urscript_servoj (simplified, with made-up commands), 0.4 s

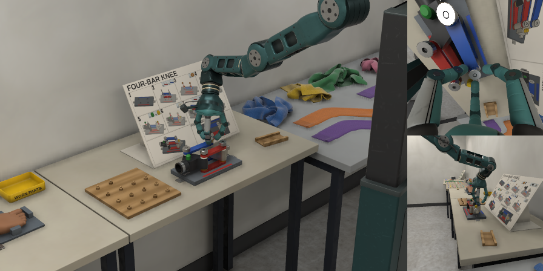R joints 13 48 27 30 -102 49, 558 -50 97, 0 0 -100, 47 -88 0, 33, tips 0 -25 153, 22 13 152, -21 12 152. Torso joints 832. Base. Camera -677 1552 1052, 56 -71 -42, -79 -62 -1
servoj([0.2185, 0.8465, 0.4735, 0.5257, -1.7886, 0.8488])
rq_move(198)
set_thumb([0.000, -0.025, 0.153])
set_index([0.022, 0.013, 0.152])
set_middle([-0.021, 0.012, 0.152])
set_torso([0.832])
set_base([0.000, 0.000, 0.0000])

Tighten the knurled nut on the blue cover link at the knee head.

servoj([0.2198, 0.8475, 0.4655, 0.5307, -1.7756, 0.8571])
rq_move(217)
set_thumb([0.000, -0.018, 0.153])
set_index([0.018, 0.011, 0.152])
set_middle([-0.017, 0.010, 0.152])
set_base([0.000, 0.000, -0.0004])
